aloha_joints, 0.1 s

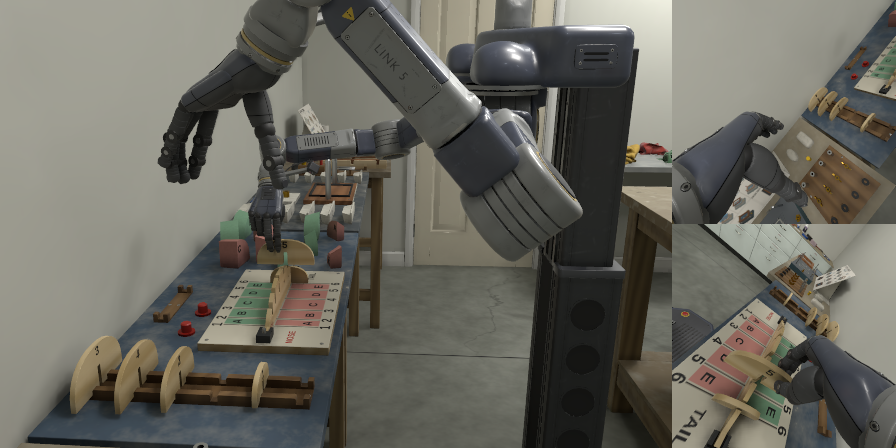R joints 53 69 -86 65 109 -80 -84, 501 -238 111, -3 5 -100, -1 100 5, 4, tips 14 37 124, 23 57 126, 7 57 126, -10 43 56, -22 41 51. L joints 83 86 -42 83 93 -103 -18, 411 459 421, 0 0 -100, -94 34 0, 96, tips 15 12 123, 21 -106 124, 4 -106 125, -13 -107 122, -28 -104 102. Torso joints 680. Base. Camera 238 1115 553, 8 -96 -27, -100 -9 -1
[1.444, 1.498, -0.725, 1.457, 1.624, -1.791, -0.319, 1.00, 0.015, 0.012, 0.123, 0.021, -0.106, 0.124, 0.004, -0.106, 0.125, -0.013, -0.107, 0.122, -0.028, -0.104, 0.102, 0.927, 1.197, -1.494, 1.138, 1.901, -1.391, -1.458, 0.05, 0.014, 0.037, 0.124, 0.023, 0.057, 0.126, 0.007, 0.057, 0.126, -0.010, 0.043, 0.056, -0.022, 0.041, 0.051, 0.680, 0.000, 0.000, 0.000]

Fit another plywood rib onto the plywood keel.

[1.444, 1.498, -0.725, 1.457, 1.624, -1.791, -0.319, 1.00, 0.015, 0.012, 0.123, 0.021, -0.106, 0.124, 0.004, -0.106, 0.125, -0.013, -0.107, 0.122, -0.028, -0.104, 0.102, 0.914, 1.181, -1.488, 1.099, 1.911, -1.408, -1.488, 0.00, 0.015, 0.049, 0.120, 0.022, 0.051, 0.124, 0.005, 0.051, 0.123, -0.010, 0.043, 0.056, -0.021, 0.041, 0.051, 0.680, 0.000, 0.000, 0.000]
